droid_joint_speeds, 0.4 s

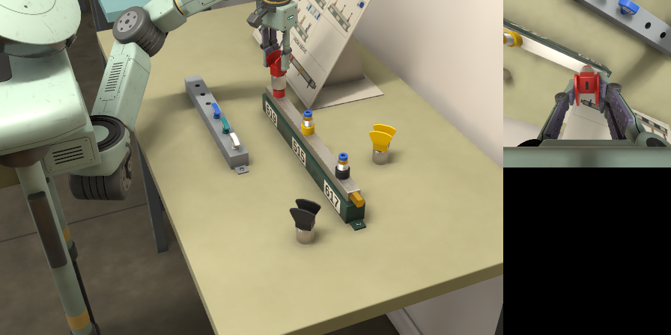R joints -64 116 66 81 -115 -115 -52, 691 146 171, 0 0 -100, -40 92 0, 33. Torso joints 615. Base. Camera 170 -1153 921, 25 75 -61, 93 -35 -5

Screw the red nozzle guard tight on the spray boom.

[0.00, 0.00, 0.00, 0.01, 0.00, 0.00, 2.00, 0.79, 0.003, 0.000, 0.000, 0.000]
